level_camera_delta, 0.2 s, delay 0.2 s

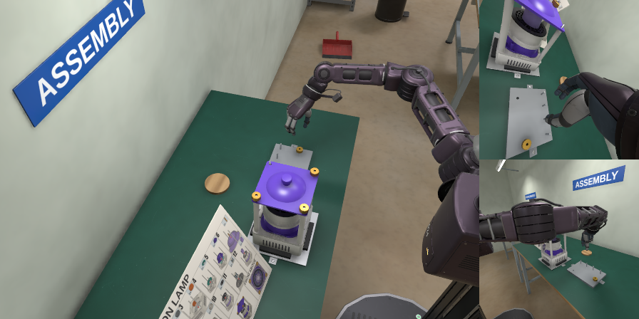R 165 923 963, 2 100 0, -85 2 -53, 39, tips 13 13 105, 20 65 105, 6 65 105, -8 34 55, -18 33 50. Base. Camera 1124, -3 74 67, 100 3 0

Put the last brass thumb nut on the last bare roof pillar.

R519575560499498502499t500500500i500500500m500500500r500500500l500500500 B500500500
